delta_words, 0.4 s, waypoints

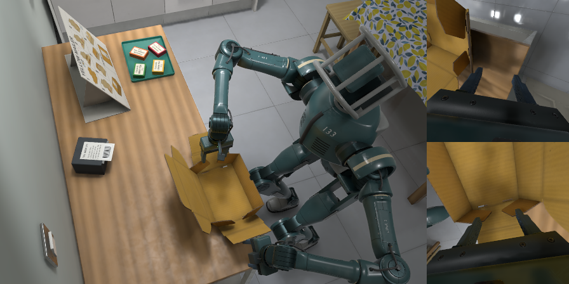R 79 1229 748, -3 100 -1, -94 -3 -35, 74. L 195 1247 392, -33 89 33, 26 42 -87, 65. Base. Camera 2120, 5 83 55, 100 -6 0

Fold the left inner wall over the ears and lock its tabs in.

R right 6 down 13 near 6 tipright 1 close 19 L left 16 up 16 away 26 tipaway 2 cw 2 tipleft 2 open 1 B500500500
